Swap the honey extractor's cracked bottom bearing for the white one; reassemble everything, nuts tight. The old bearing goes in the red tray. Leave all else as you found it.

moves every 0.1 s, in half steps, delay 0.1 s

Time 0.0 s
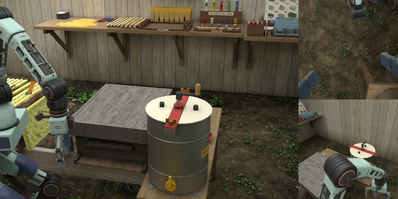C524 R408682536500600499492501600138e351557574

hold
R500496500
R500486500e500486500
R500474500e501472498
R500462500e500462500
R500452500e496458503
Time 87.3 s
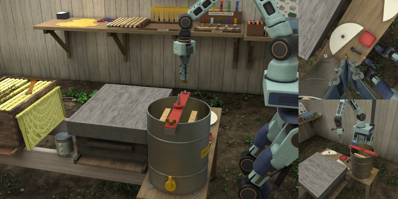C524 R536657669500600500595500531003e604532663

R504594536501596498500
R504596531501598498500
R502598526503596499500
R502596523503594499500
R503598517502594501500
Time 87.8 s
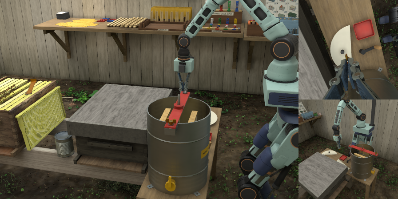C524 R536680677501600500588499452003e589545665

R502600514502596501500
R503600513502596501500
R502600510501594498500
R502600510501590498500
R502604510502582501500
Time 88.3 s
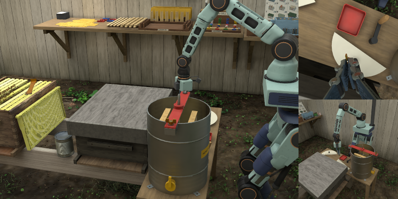C524 R536711681501600500509499400003e573564663

R503602508502562501500
R503602504500544500500
R501584503500524500500
R500564500
R500542500501502503500
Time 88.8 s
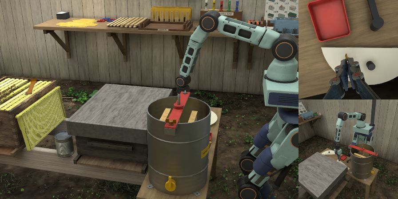C524 R536734682501600500474500403003e565585665

R501528498
hold
R500506500
hold
hold
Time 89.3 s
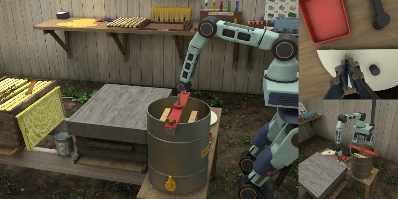C524 R536738682500600500474500404003e565588665

R500502500500500500511
R500498500
R500496500
hold
hold
hold
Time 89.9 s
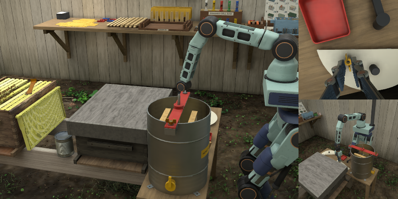C524 R536738682500600500474500404017e565587665

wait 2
R500476500
R500448500
R499422497
R499408493498500499503
R497396487
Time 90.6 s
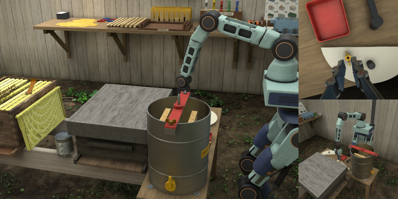C524 R536725681499600500474500404017e568573663

R498396481501498498503
R498398477
R498398474
R499400475
R498400477499500497504
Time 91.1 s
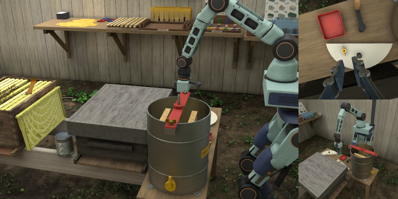C524 R536697676499600500474500403022e578550653

R498400474
R496396473
R498398474
R497400476500500500504
R496400473
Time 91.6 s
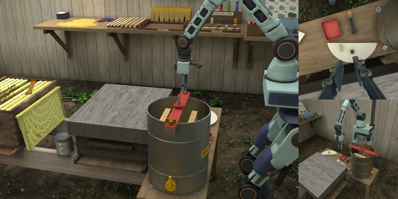C524 R536669668499600500474500403027e592533643

R496400469
R496406460
R494414445499500497504
R493428427
R492446415
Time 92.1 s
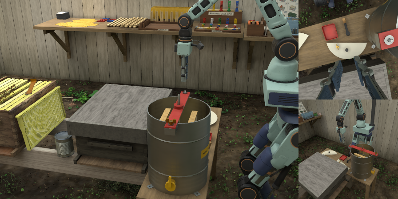C524 R535643657500600500474500403034e605523634

R492466406
R494480407
R494490425
R496494451
R498498474
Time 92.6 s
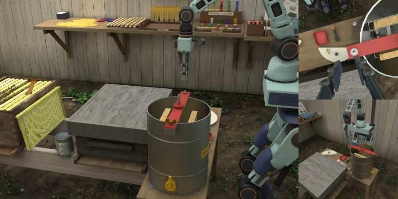C524 R534636634500600501474501403034e609522628

hold
hold
hold
hold
R500524500
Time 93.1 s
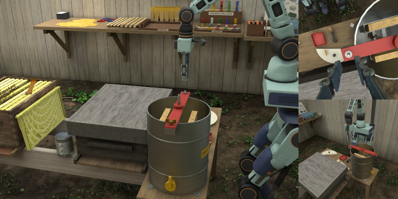C524 R534635632500600500474500403034e609522627

R501550498
R501568498
R501568498
R500556500
R500536500
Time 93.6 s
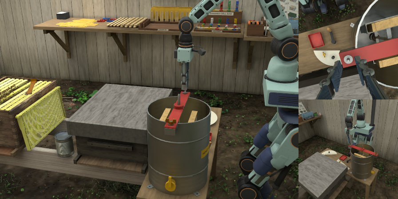C524 R534650632501600500474500403034e600526627

R500516500
hold
R500502500
hold
R500502500500500500490
R500502500500500500490
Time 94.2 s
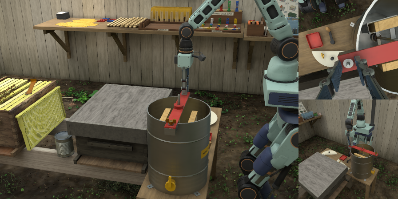C524 R534653632500600500474500403033e600526627

R500502500500500500490
R500502500500500500474
hold
hold
hold
